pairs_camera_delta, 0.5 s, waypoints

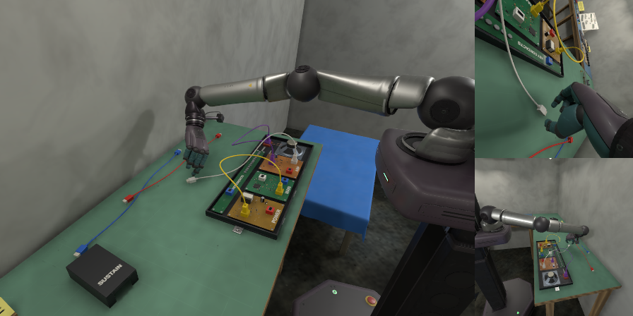R -150 35 897, -40 87 29, 51 47 -72, 16, tips 15 25 124, 15 69 125, 7 43 74, -10 40 66, -21 39 59. Base. Camera 557, 4 -85 -53

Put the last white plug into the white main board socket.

position x=+9 y=+27 z=+12 rotation rx=-7.1 ry=-5.4 rz=+12.0 grip=-1 thumb thumb_x=+0 thumb_y=+0 thumb_z=+0 index index_x=+0 index_y=+0 index_z=+0 middle middle_x=+0 middle_y=+0 middle_z=+0 ring ring_x=+0 ring_y=+0 ring_z=-1 little little_x=+0 little_y=+0 little_z=+0 | base forward=+0 left=+0 turn_left=+0.0
